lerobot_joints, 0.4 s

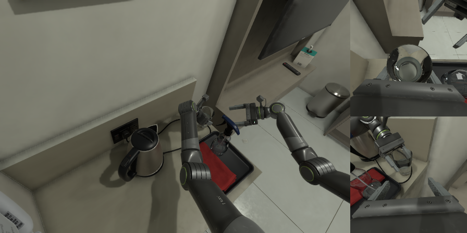R joints 50 2 52 60 -72 -66, 715 10 839, 26 83 -50, 95 -31 0, 105. L joints 50 13 51 52 -76 -60, 737 139 801, 33 -62 -71, -88 -47 0, 77. Torso joints 621. Camera 148 446 1531, 63 -15 -76, -10 -99 11
{"right_j1.pos": 50.4, "right_j2.pos": 2.3, "right_j3.pos": 52.1, "right_j4.pos": 60.1, "right_j5.pos": -71.8, "right_j6.pos": -65.7, "right_grip.pos": 96, "left_j1.pos": 49.7, "left_j2.pos": 13.3, "left_j3.pos": 50.8, "left_j4.pos": 52.4, "left_j5.pos": -75.9, "left_j6.pos": -60.1, "left_grip.pos": 70, "t1.pos": 621.1}

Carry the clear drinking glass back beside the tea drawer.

{"right_j1.pos": 50.4, "right_j2.pos": 2.3, "right_j3.pos": 52.2, "right_j4.pos": 60.0, "right_j5.pos": -71.8, "right_j6.pos": -65.6, "right_grip.pos": 96, "left_j1.pos": 49.5, "left_j2.pos": 13.9, "left_j3.pos": 52.2, "left_j4.pos": 52.7, "left_j5.pos": -76.9, "left_j6.pos": -59.4, "left_grip.pos": 66, "t1.pos": 621.2}
